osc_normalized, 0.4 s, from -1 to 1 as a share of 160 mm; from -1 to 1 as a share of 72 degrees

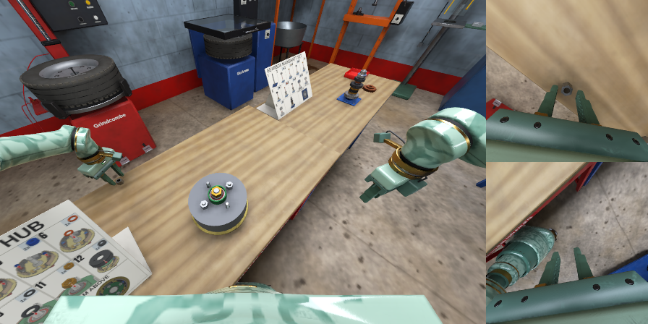R 344 -346 189, 0 0 -100, 36 -93 0, 27. L 505 514 37, -1 0 -100, -97 25 1, 35. Base. Head 0 50. Camera 132 0 582, 64 0 -77, 0 -100 0

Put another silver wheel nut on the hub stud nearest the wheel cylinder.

[0.000, 0.000, 0.000, 0.000, 0.000, 0.000, 0.50, -0.002, 0.003, -0.061, 0.000, 0.000, 0.000, 0.36, 0.000, 0.000, 0.000, 0.000, 0.000]
